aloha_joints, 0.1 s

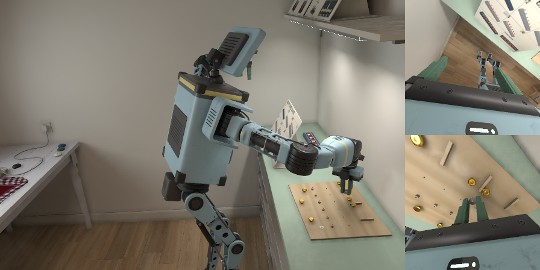R joints 82 68 -75 92 -100 80 -6, 467 -457 872, -1 0 -100, 49 -87 0, 16. L joints 148 62 -92 107 118 -115 51, 379 337 1249, 0 0 -100, 0 -100 0, 110. Torso joints 462. Base. Camera -410 -1423 1670, 25 89 -37, 95 -30 -10
[2.588, 1.083, -1.602, 1.865, 2.064, -2.006, 0.887, 1.00, 1.435, 1.193, -1.310, 1.614, -1.750, 1.402, -0.096, 0.15, 0.462, 0.000, 0.000, 0.000]

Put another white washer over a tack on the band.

[2.586, 1.084, -1.603, 1.864, 2.063, -2.006, 0.884, 1.00, 1.435, 1.192, -1.310, 1.613, -1.750, 1.403, -0.096, 0.12, 0.462, 0.001, 0.001, 0.008]
